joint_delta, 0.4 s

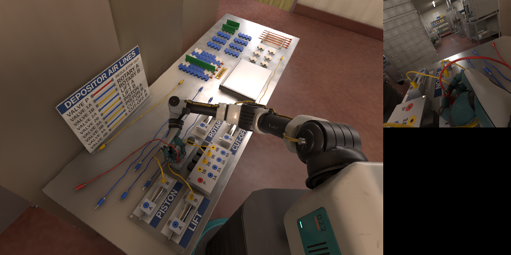R joints 7 47 71 116 -94 -31, 331 -331 901, -47 73 -50, 81 57 8, 0, tips 21 36 105, 19 58 108, 7 45 63, -10 42 56, -22 41 51. Torso joints 411. Base. Camera 334 63 1688, -6 -58 -81, -100 0 7

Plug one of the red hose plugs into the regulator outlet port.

R495503515483506532499t500522486i505476483m500500500r500500500l500500500 B500500500
